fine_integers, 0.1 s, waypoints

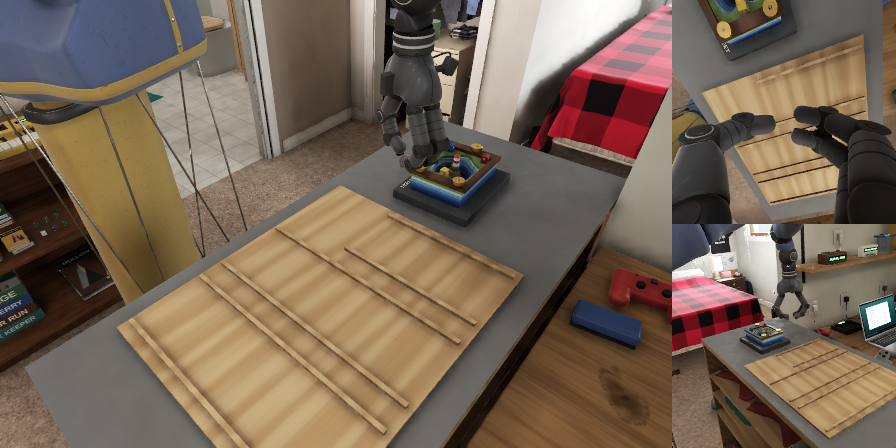R 776 -98 1058, 1 1 -100, 77 -64 0, 19, tips 0 -21 159, 15 20 160, -15 20 160. Camera 953 -728 1438, -35 69 -63, 91 42 -4
77608,-9834,105795,-28431,-13293,-120,1928,0,-2148,15891,1517,2046,16042,-1517,2014,15979

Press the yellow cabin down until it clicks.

done
